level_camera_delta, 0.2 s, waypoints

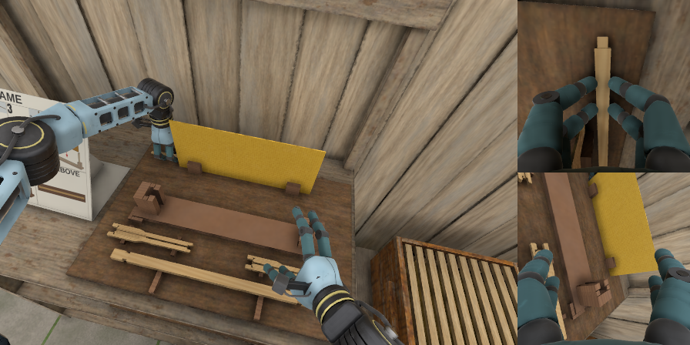R 97 489 218, -30 45 84, 35 -77 53, 112, tips 19 -66 131, 19 66 131, -19 66 131, -19 -66 131. L -228 649 575, 0 100 0, 16 0 99, 11, tips 19 12 131, 19 -15 131, -19 -15 131, -19 13 130. Base. Camera 679, 6 78 62, 100 -7 0

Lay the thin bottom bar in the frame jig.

R500500500500500500500t500500500i500500500m500500500r500500500 L498489502500500500489t500491496i500513495m500514495r500488495 B500500500
